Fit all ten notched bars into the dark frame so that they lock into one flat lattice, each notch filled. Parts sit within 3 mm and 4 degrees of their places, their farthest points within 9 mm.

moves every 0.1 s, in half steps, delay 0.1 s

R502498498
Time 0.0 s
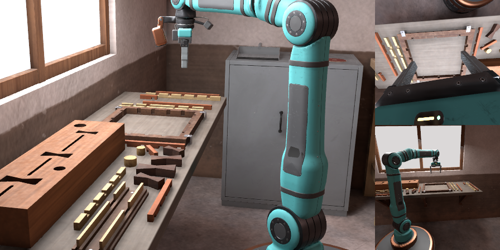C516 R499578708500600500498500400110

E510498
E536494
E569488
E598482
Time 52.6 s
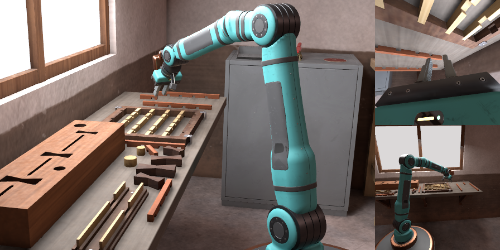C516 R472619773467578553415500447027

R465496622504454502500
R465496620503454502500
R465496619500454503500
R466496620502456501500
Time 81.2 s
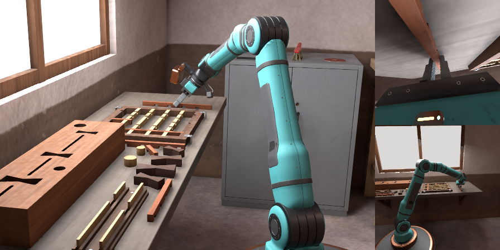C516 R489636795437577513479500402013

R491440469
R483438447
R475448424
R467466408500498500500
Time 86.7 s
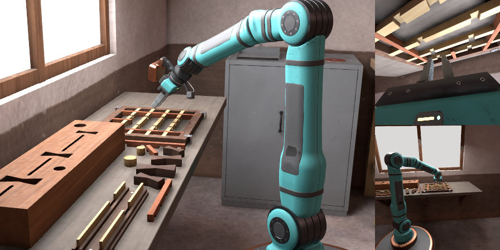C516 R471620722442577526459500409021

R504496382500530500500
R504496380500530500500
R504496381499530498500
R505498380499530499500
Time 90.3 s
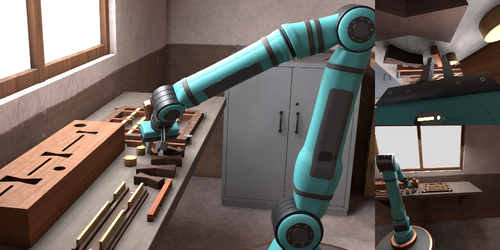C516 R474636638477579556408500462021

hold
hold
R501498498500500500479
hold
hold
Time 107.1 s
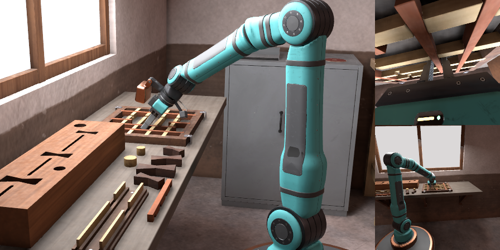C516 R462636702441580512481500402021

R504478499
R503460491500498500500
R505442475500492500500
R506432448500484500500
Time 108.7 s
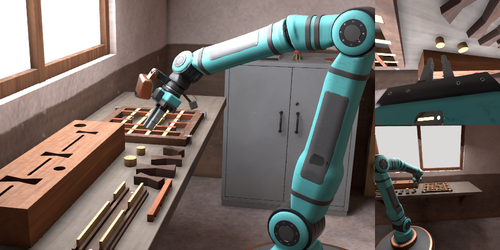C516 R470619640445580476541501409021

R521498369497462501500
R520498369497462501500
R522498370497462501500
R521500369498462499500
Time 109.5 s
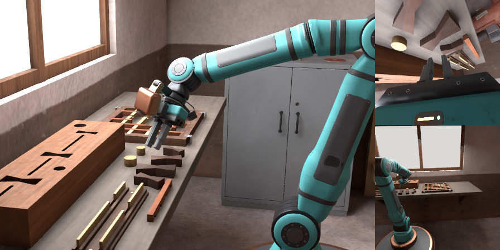C516 R477619592462581454578501438021

R523498371497462500500
R522504371497462500500
R521514374497462500500
R519528384498464501500
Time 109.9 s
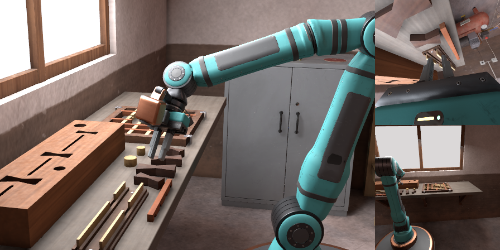C516 R481619572473580447589500455021

R518538399498468501500
R514542422498474501500
R511540448497482499500
R507530472
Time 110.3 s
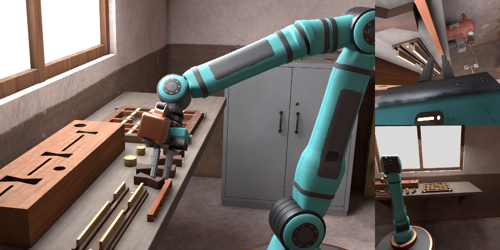C516 R484625550486580442597501478021

R502520489
R503508497
hold
hold
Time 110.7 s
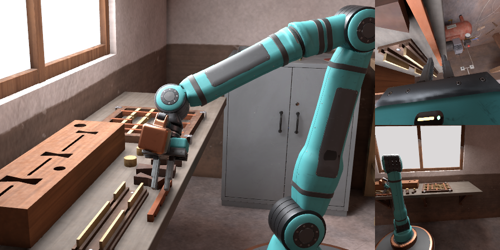C516 R485630546489580441598500481021

hold
hold
R500500500
R501500502
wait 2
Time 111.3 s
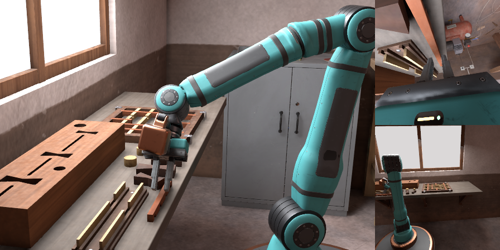C516 R485630546489580441598500481021

hold
R501508502500498500500
R501518502
R500528500
R502528499
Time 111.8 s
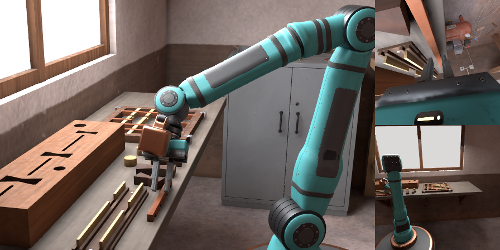C516 R485632546489580441598500482021

R502522499
R503512501
hold
hold
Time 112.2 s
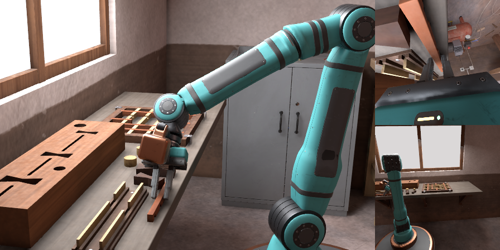C516 R484636546489580441598500482021

R502498499
R502498499500500500479
hold
hold
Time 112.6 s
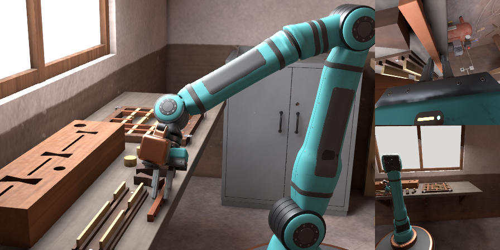C516 R485637546489580441598500482020

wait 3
R502484499
R502466499
R503442501
R501424504
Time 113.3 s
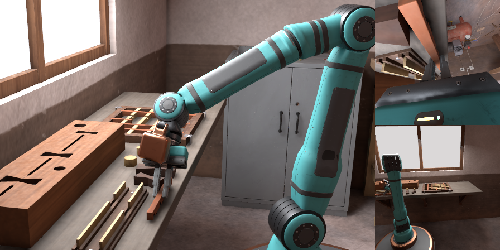C516 R485634546489580441598500482013

R499414515500502500500
R497410530500508500500
R496412558500516500500
R493414580500522500500
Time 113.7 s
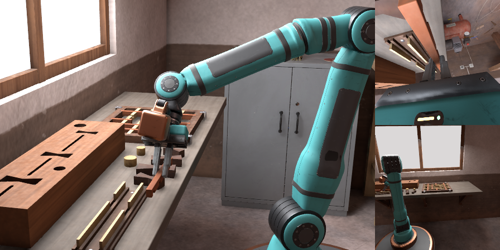C516 R484620549488580441598500480013

R490420600501526502500
R489432610501528502500
R489452615503528501500
R489472618502528499500
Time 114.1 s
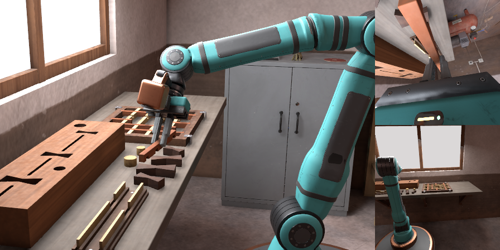C516 R483606563481580443595500468013

R489488617502528499500
R490496618500530500500
R490500617501530502500
R489502617503530500500
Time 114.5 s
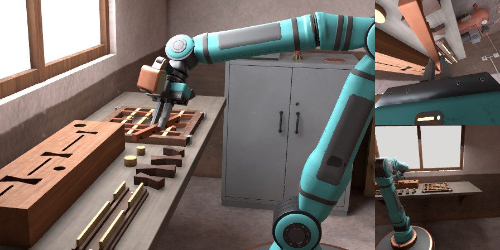C516 R480601587470580448586500449013

R490502617503528500500
R489500617501528499500
R490500619500528500500
R490500620503530500500
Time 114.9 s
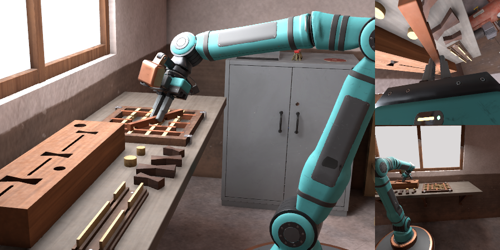C516 R478601609460580454576500435013

R491500619503530500500
R491500620503530500500
R490502619500530500500
R490502620502530501500
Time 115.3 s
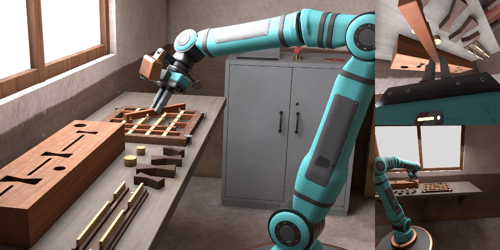C516 R476601631453580463562500422013

R490500620502528501500
R491500620502528501500
R490500620500528500500
R491500621502530501500
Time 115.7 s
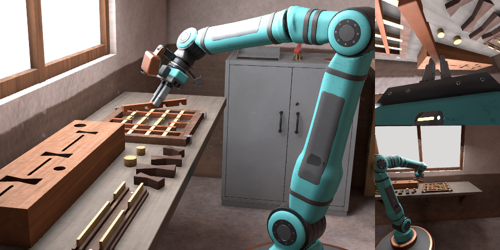C516 R475601650447580470549500413013

R491500619503530499500
R492500618502530501500
R492500619502530500500
R491500620502530500500
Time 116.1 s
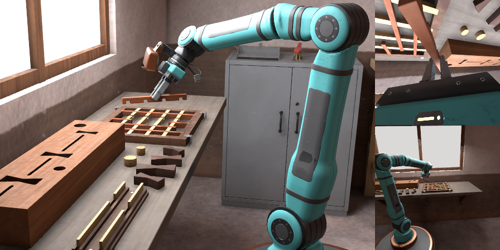C516 R473601675443580482530500405013

R491500620502530500500
R490500620500528500500
R494506620500528500500
R493516618502530500500
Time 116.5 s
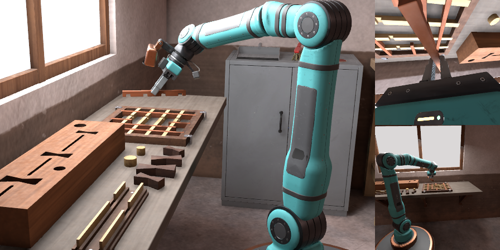C516 R471601697440580493512500401013

R494532616502530500500
R493550613502528500500
R493564602502526500500
R494570585502522500500
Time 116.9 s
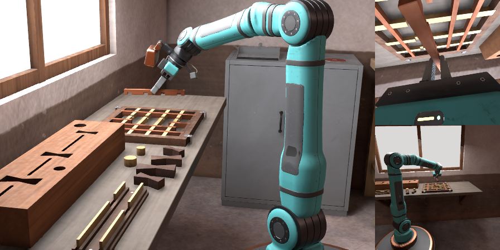C516 R470606719440580504494500400013

R497570556502516501500
R499570534502510501500
R502564514
R501552504500502500500
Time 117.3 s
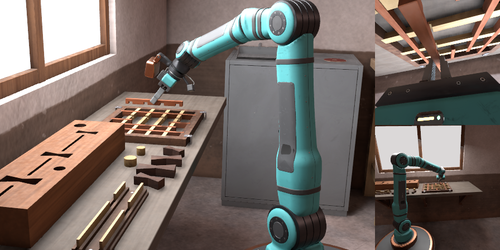C516 R469620732441580511482500402013

R502536499
R501520497
R501508497
hold
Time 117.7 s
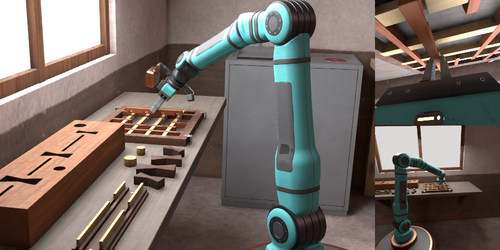C516 R469628732441580511482500402013

hold
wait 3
R503496497
hold
hold
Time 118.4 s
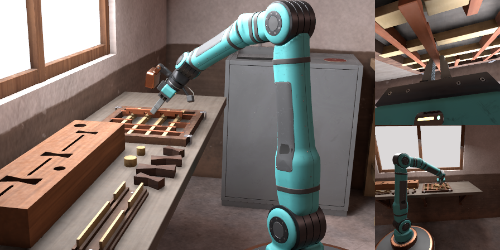C516 R469629732441580511482500402013

R501496497
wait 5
R500500500
R500504500
R500510500
R501514497
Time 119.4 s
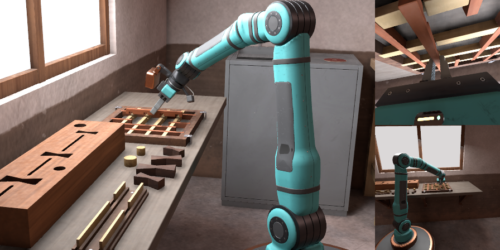C516 R468629732441580511482500402013

R501516497
R501514497
hold
R503508497
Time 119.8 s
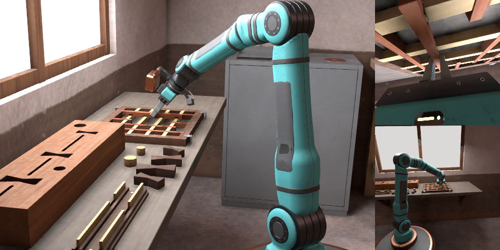C516 R468632732441580512481500402013

R503510497
R501516497
R500518500
R498520501
